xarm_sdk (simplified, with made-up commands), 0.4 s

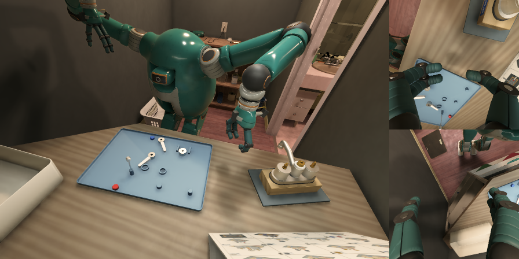R 291 -241 310, 0 1 -100, 0 100 1, 126, tips 0 -75 146, 12 74 147, -12 74 147. L 318 496 137, 3 1 -100, 66 75 3, 39, tips 0 29 129, 12 -28 130, -12 -28 131. Base. Camera 783 594 545, -67 -39 -63, -55 83 7
right.set_servo_cartesian([291.1, -241.1, 309.7, 179.4, -0.1, 179.9])
right.set_gripper_position(850)
right.move_thumb(0.0, -74.9, 145.6)
right.move_index(11.5, 73.6, 146.7)
right.move_middle(-11.5, 73.6, 146.7)
left.set_servo_cartesian([318.4, 496.3, 136.6, 178.3, 0.9, 138.5])
left.set_gripper_position(266)
left.move_thumb(0.0, 28.8, 129.4)
left.move_index(11.5, -27.8, 130.3)
left.move_middle(-11.5, -27.6, 130.7)
base.move(0.0, 0.0, 0.0)

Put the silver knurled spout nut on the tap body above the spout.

right.set_servo_cartesian([290.9, -241.0, 309.7, 179.3, -0.1, 179.9])
left.set_servo_cartesian([341.3, 403.4, 103.6, 178.6, 0.4, 125.3])
left.set_gripper_position(267)
left.move_thumb(0.0, 29.0, 129.4)
left.move_index(11.5, -28.0, 130.2)
